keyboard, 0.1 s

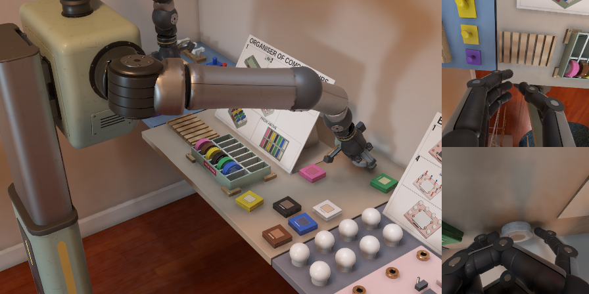R 385 1002 1450, 41 84 36, -57 -7 82, 59, tips 0 -36 140, 23 -44 48, 0 41 146, -23 -45 45. L -184 853 1661, 0 100 0, 54 0 -84, 10, tips 0 15 145, 23 -13 147, 0 -13 147, -23 -13 146. Base. Camera 1020, -2 55 84, 100 3 0

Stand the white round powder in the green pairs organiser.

R> f1 w1 x1 L> x1
